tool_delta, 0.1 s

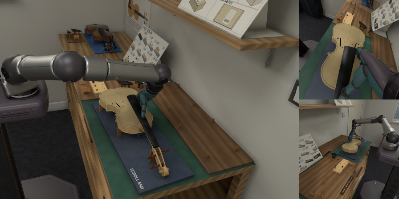R 2 649 963, -19 94 -27, -21 23 95, 96, tips 15 -36 107, 21 129 107, 4 130 109, -13 131 104, -31 125 84. Base. Camera 775, 4 52 86, 100 -8 0

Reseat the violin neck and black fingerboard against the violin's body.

R498502505501499499500t500500500i500500500m500500500r500500500l500500500 B500500500
